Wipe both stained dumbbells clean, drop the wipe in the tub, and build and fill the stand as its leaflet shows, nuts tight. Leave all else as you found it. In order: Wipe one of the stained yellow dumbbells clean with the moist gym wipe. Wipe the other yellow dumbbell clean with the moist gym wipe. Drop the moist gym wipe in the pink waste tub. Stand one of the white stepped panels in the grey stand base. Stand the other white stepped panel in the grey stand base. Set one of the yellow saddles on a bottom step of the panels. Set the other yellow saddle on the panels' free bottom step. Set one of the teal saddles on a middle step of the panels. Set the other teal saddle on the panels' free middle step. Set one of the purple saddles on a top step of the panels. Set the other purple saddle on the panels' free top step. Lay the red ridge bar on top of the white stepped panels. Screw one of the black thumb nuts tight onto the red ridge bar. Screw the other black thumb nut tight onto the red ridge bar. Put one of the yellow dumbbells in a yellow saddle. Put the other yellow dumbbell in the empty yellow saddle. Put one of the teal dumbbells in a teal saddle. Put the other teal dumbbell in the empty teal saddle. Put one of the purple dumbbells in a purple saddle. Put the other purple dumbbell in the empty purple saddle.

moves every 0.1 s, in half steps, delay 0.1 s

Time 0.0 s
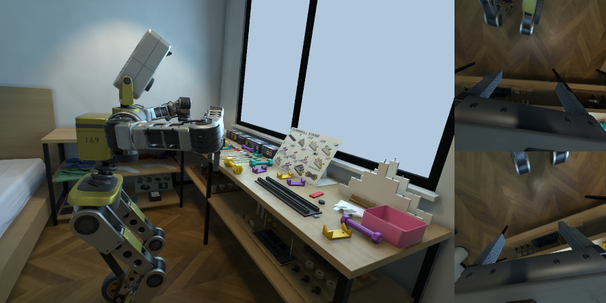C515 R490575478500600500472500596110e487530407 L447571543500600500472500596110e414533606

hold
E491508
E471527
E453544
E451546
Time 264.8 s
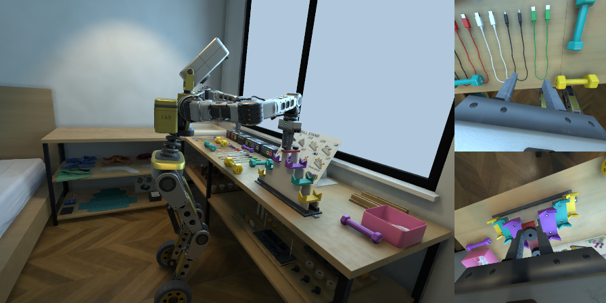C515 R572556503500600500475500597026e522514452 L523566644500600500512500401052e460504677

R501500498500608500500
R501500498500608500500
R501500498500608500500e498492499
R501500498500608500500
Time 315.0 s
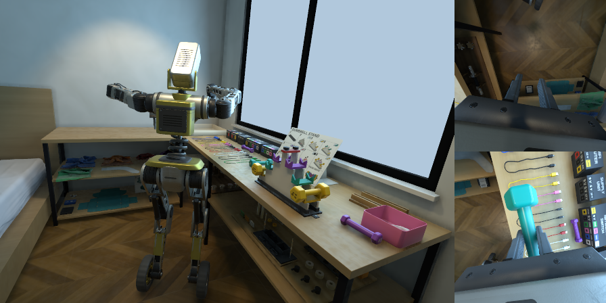C515 R472544708504593536589480542024e512505631 L378574660500600500401500486032e326511612

hold
hold
B500500496
B500500490
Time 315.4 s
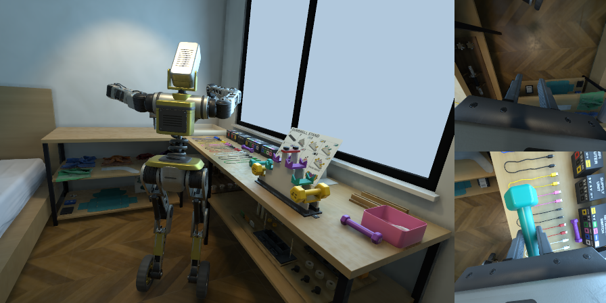C515 R472545708505593536589480542024e512505631 L378574661500600500401500487032e326511612

B500500484
B500500477
R502492496 B500500470
L502500500 B500500464
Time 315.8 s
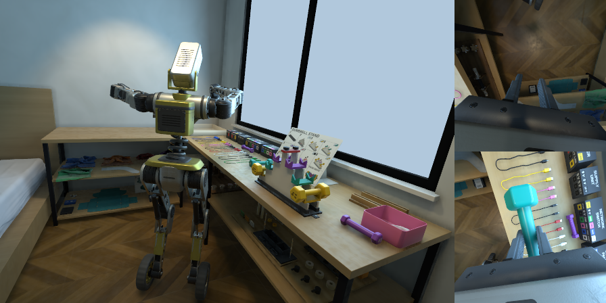C515 R481545706507593536591479536024e516505628 L385574664500600500400500492032e329511617

R502492498 B500500458
B500500452
B500500447
B500500442
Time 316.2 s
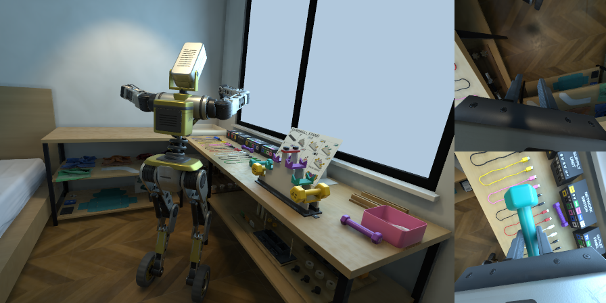C515 R502545699512593535595479524024e525505617 L401574670500600500400500506032e338511631

R501494498 B500500437
L502498499 B500500432
B500500429
B500500426
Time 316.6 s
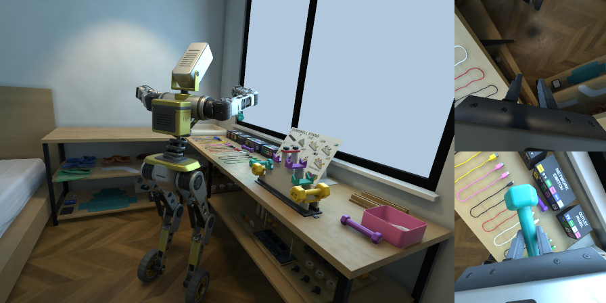C515 R531545683518593532598479504024e537505599 L426574676500600500403500526032e356511649

B500500423
R498492497 B500500421
B500500420
B500500418
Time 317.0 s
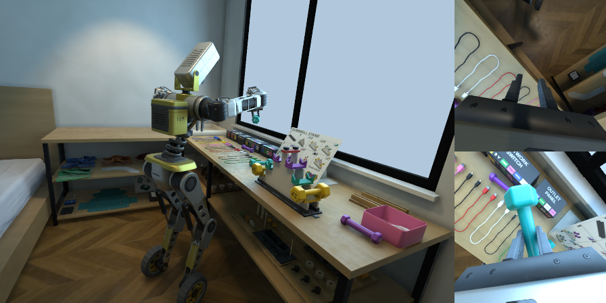C515 R560545657525593526596480480024e545505575 L456574675500600500412500548032e381511666

B500500417
B500500418
B500500419
B500500419
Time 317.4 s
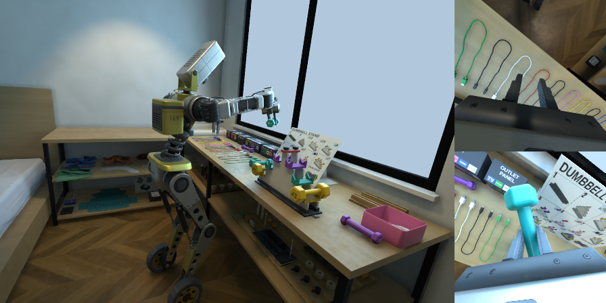C515 R583545623531593519588480457024e548505547 L487574667500600500428500569032e412511677

B500500421
B500500423
B500500426
B500500429
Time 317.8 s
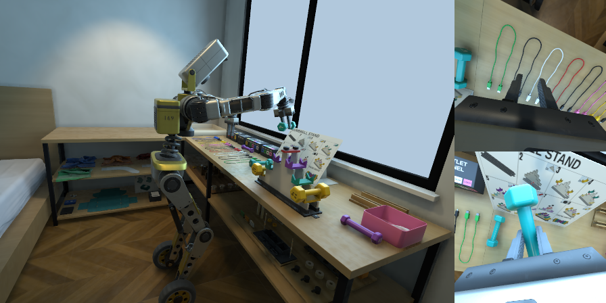C515 R596545586535593511575480437024e543505520 L514574652500600500446500584032e444511680

B500500433
B500500438
R498492501 B500500443
B500500447
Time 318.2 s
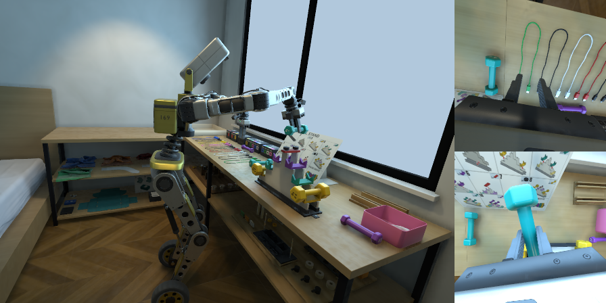C515 R600545554536593504560480423024e535505499 L533574635500600500465500594032e471511676

L498500502 B500500452
B500500458
R498492502 B500500465
B500500471
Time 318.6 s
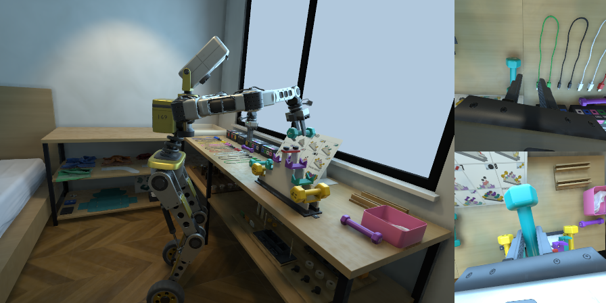C515 R598545531536593499549480415024e526505486 L544574621500600500478500598032e489511670

B500500477
R498494502 L496498502 B500500484
B500500491
hold
